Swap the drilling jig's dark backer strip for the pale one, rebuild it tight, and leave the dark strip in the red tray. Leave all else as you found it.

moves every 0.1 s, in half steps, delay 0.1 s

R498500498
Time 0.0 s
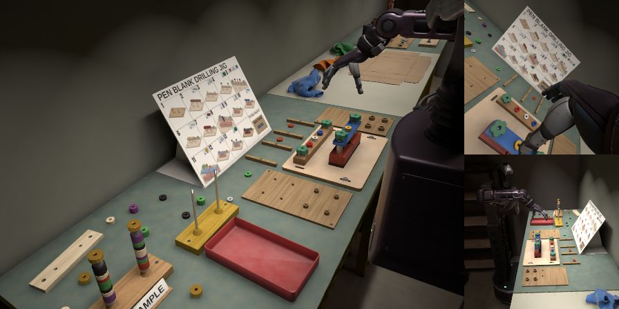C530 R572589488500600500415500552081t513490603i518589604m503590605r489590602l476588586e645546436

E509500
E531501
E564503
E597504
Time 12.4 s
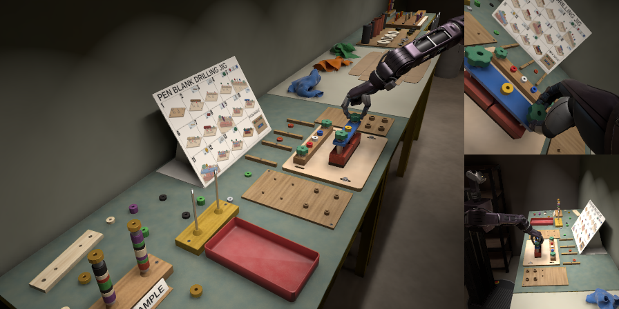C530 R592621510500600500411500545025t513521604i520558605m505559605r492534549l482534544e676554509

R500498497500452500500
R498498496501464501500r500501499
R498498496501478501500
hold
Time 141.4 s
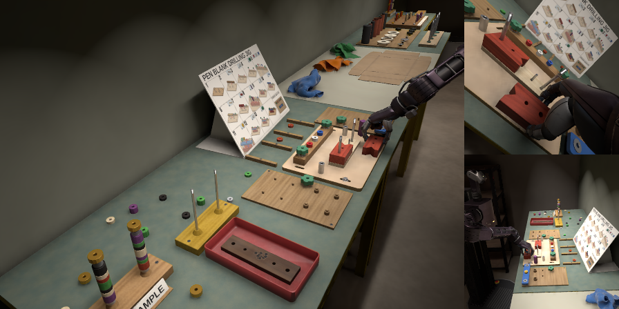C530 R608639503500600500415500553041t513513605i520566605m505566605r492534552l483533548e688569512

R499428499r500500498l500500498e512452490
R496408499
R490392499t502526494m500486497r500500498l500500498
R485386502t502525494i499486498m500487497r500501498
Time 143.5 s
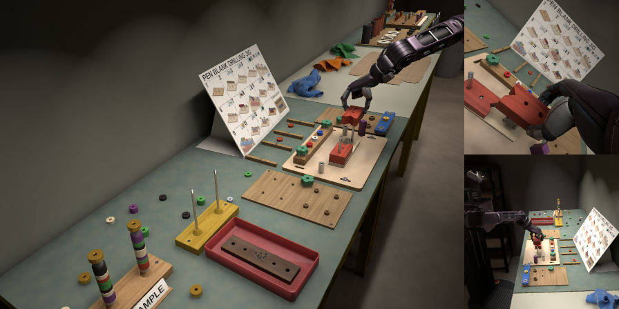C530 R591615509499600498416500554041t513512605i520566605m505566605r491536547l482535542e677555509

R500510497
R500512497
hold
R500502497t501523495
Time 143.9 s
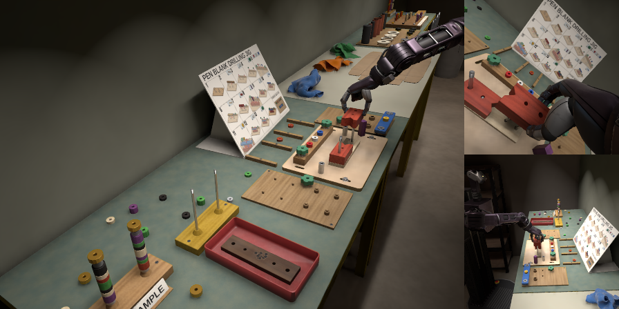C530 R591617509497600496415500553041t513512604i520566605m505566605r491536547l482535542e677556510

hold
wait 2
R500500497
R500504497
R500506497497500500500
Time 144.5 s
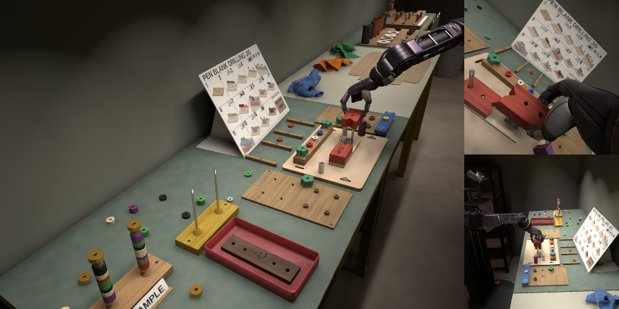C530 R591618509497600496415500553041t512512604i520566605m505566605r491536547l482535542e677557510

R501506499
R501506499
R500508497
R498510496e497500500
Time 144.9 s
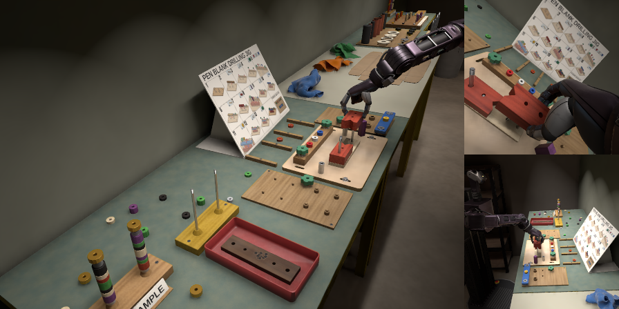C530 R591619509497600494415501553041t512512604i520566605m505566605r491536547l482535542e677558510

R498510496
hold
hold
hold
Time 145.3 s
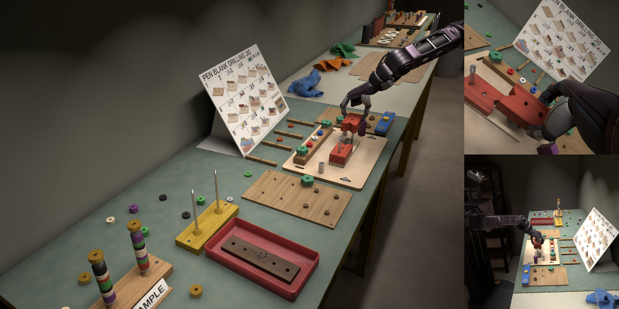C530 R591621509497600494415500553041t512512604i520566605m505566605r491536547l482535542e676558510

R501506499
R500516497
R499528499
R499538499
